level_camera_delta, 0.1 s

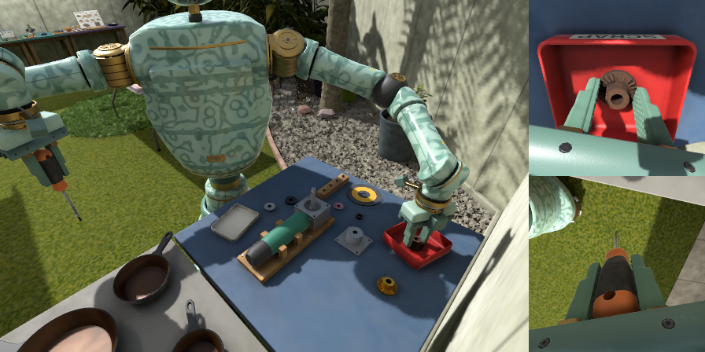R -463 315 471, -2 100 0, -39 -1 -92, 30. L 361 561 474, 0 100 0, 98 0 22, 36. Base. Camera 585, -3 58 81, 100 5 0

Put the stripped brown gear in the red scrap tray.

R501500499500500500470 L501503500500500500499 B500500500
